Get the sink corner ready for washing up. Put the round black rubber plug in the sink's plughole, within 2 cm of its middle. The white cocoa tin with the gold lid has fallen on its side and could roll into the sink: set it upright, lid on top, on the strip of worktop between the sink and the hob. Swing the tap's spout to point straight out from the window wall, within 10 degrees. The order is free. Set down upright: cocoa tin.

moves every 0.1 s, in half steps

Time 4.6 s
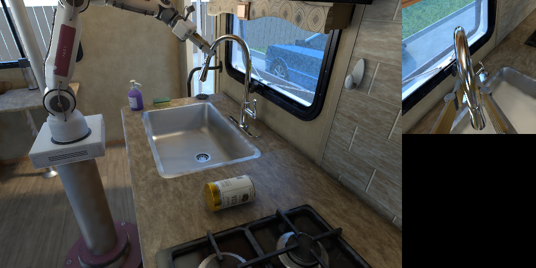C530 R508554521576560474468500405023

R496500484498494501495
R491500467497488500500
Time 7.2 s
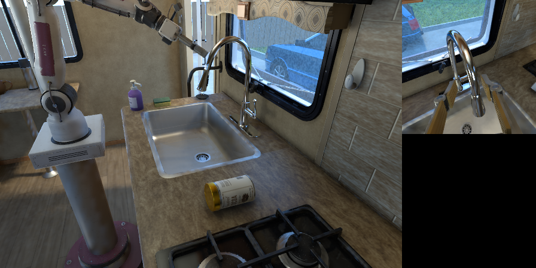C530 R497550498582556489497484401054

R419514586504486512500
R432534601502484513500
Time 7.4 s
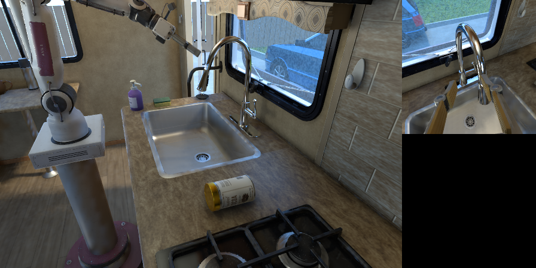C530 R490551505581558492502484401054

R450552612503482515500
R466564618503482515500
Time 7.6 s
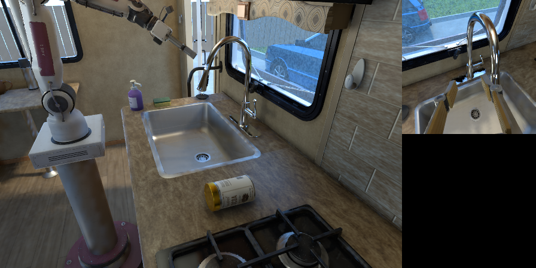C530 R486555514579561496507485401054

R482572619505482514500
R491576617505482514500
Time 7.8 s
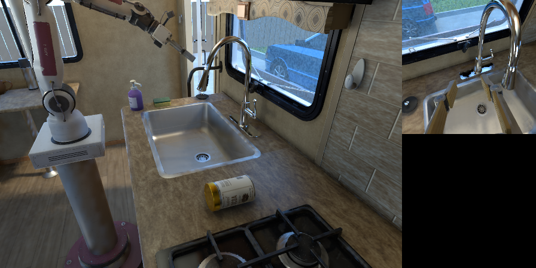C530 R485560522577563500511486402054

R498578617505482514500
R501580618504482512500
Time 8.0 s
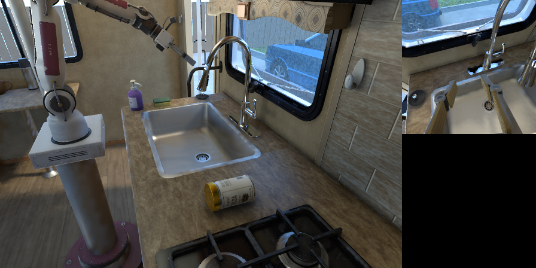C530 R485568534574567505517488402054

R504580618504482512500
R505582617505482511500
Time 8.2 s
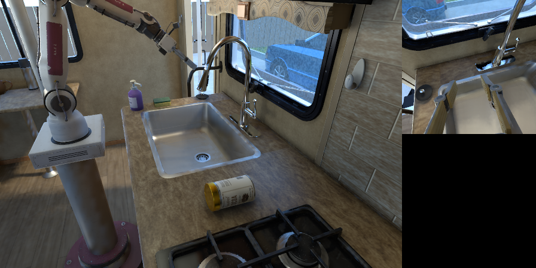C530 R485574543572569509522489403054

R506582614505484511500
R506582614504484509500
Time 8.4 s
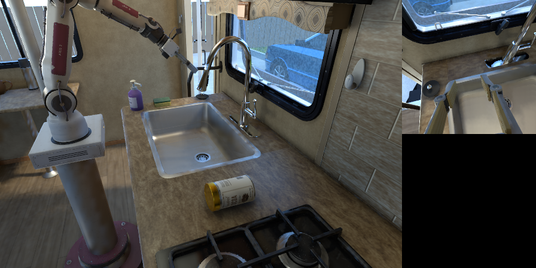C530 R486581553569571513527491404054

R507582613504484509500
R507582613504482509500
